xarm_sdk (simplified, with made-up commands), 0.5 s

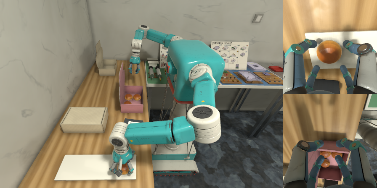R 384 -154 167, 10 6 -99, -72 70 -3, 40, tips 0 -27 124, 27 0 123, 0 26 123, -27 0 123. L 423 538 48, -1 -1 -100, 74 68 -1, 76, tips 0 45 123, 44 0 123, 0 -45 123, -44 0 123. Base. Camera 369 881 692, -4 -81 -59, -100 3 3
right.set_servo_cartesian([383.9, -153.5, 166.9, -178.4, 6.5, -134.0])
right.set_gripper_position(270)
right.move_thumb(0.0, -27.1, 123.5)
right.move_index(26.6, 0.0, 122.9)
right.move_middle(0.0, 26.4, 123.1)
right.move_ring(-27.1, 0.0, 122.9)
left.set_servo_cartesian([422.5, 538.3, 47.5, -179.4, 0.1, 132.7])
left.set_gripper_position(512)
left.move_thumb(0.0, 44.7, 123.0)
left.move_index(44.3, 0.0, 123.4)
left.move_middle(0.0, -44.6, 123.2)
left.move_ring(-44.3, 0.0, 123.4)
base.move(0.0, 0.0, 0.0)

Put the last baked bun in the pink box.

right.set_servo_cartesian([383.6, -153.6, 167.0, -178.4, 6.5, -134.0])
right.move_index(26.9, 0.0, 123.7)
right.move_middle(0.0, 26.4, 123.8)
right.move_ring(-27.5, 0.0, 123.1)
left.set_servo_cartesian([422.9, 538.5, 24.8, -179.6, 0.1, 132.7])
left.set_gripper_position(513)
left.move_thumb(0.0, 45.2, 123.0)
left.move_index(44.7, 0.0, 123.4)
left.move_middle(0.0, -45.0, 123.2)
